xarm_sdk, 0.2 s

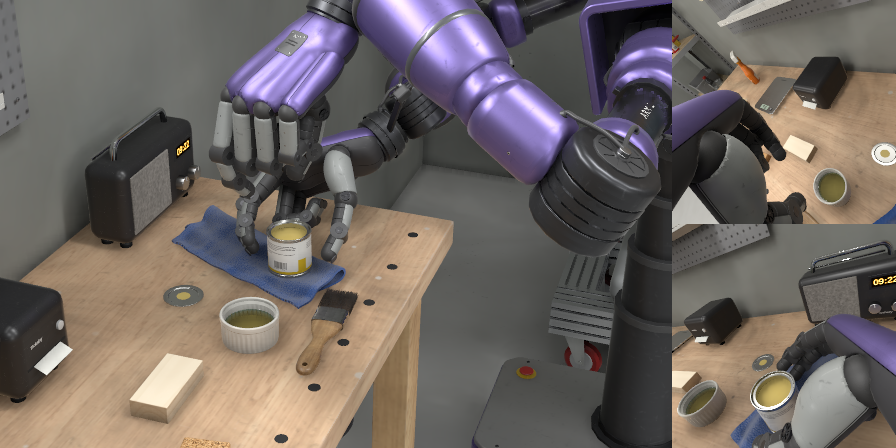R 587 576 57, -7 80 -59, 100 8 0, 110, tips 27 14 218, 42 150 219, 11 150 220, -17 71 112, -37 68 102. L 540 752 261, 0 0 -100, -48 -88 0, 37, tips 27 -38 209, 26 -126 210, 11 -76 130, -17 -70 116, -37 -69 105. Camera -31 2022 940, 31 -82 -48, -94 -35 0
right.set_servo_cartesian([587.1, 576.3, 57.1, -179.8, -53.8, 94.4])
right.set_gripper_position(557)
right.move_thumb(26.6, 13.7, 217.9)
right.move_index(41.8, 150.0, 219.5)
right.move_middle(10.8, 150.1, 219.7)
right.move_ring(-17.2, 70.8, 111.9)
right.move_little(-37.1, 67.9, 101.8)
left.set_servo_cartesian([539.9, 751.6, 260.7, -179.8, -0.2, -28.8])
left.set_gripper_position(189)
left.move_thumb(26.6, -37.6, 208.9)
left.move_index(26.4, -126.0, 210.0)
left.move_middle(10.7, -76.4, 129.7)
left.move_ring(-17.2, -70.1, 115.6)
left.move_little(-37.4, -68.7, 104.5)

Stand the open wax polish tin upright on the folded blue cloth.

right.set_servo_cartesian([587.7, 572.5, 59.2, -179.8, -53.8, 94.5])
right.set_gripper_position(558)
right.move_thumb(26.7, 13.7, 217.9)
right.move_index(41.7, 150.3, 219.5)
right.move_middle(10.8, 150.4, 219.7)
right.move_ring(-17.2, 70.8, 114.9)
right.move_little(-36.8, 68.2, 103.6)
left.set_servo_cartesian([540.0, 751.4, 260.7, -179.8, -0.2, -28.9])
left.set_gripper_position(188)
left.move_thumb(26.7, -37.7, 208.9)
left.move_index(26.1, -126.6, 210.7)
left.move_ring(-17.3, -70.4, 115.5)
left.move_little(-37.0, -68.7, 104.5)
